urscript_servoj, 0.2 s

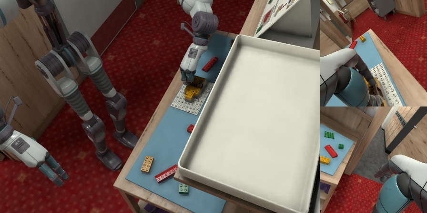R joints -32 66 30 136 49 -63 34, 427 -436 248, 1 1 -100, 100 1 1, 119, tips 21 -14 152, 30 130 154, 6 130 155. L joints 39 61 -55 108 89 -51 -50, 507 230 80, 1 -3 -100, -20 98 -3, 13, tips 22 -34 153, 24 -80 154, 9 -56 78. Torso joints 568. Base. Camera 1047 -470 1096, -44 40 -80, 78 62 -12
servoj([-0.5655, 1.1524, 0.5286, 2.3666, 0.8616, -1.1015, 0.5943]) # right
rq_move(0) # right
set_thumb([0.021, -0.014, 0.152]) # right
set_index([0.030, 0.130, 0.154]) # right
set_middle([0.006, 0.130, 0.155]) # right
servoj([0.6781, 1.0639, -0.9685, 1.8862, 1.5518, -0.8970, -0.8685]) # left
rq_move(227) # left
set_thumb([0.022, -0.034, 0.153]) # left
set_index([0.024, -0.080, 0.154]) # left
set_middle([0.009, -0.056, 0.078]) # left
set_torso([0.568])
set_base([0.000, 0.000, 0.0000])

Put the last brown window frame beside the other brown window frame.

servoj([-0.5642, 1.1533, 0.5284, 2.3667, 0.8618, -1.1016, 0.5952]) # right
set_thumb([0.021, -0.013, 0.152]) # right
servoj([0.6770, 1.0650, -0.9680, 1.8851, 1.5541, -0.8968, -0.8728]) # left
rq_move(255) # left
set_thumb([0.023, -0.044, 0.151]) # left
set_index([0.025, -0.071, 0.152]) # left
set_middle([0.009, -0.055, 0.079]) # left
set_base([0.000, 0.000, -0.0001])
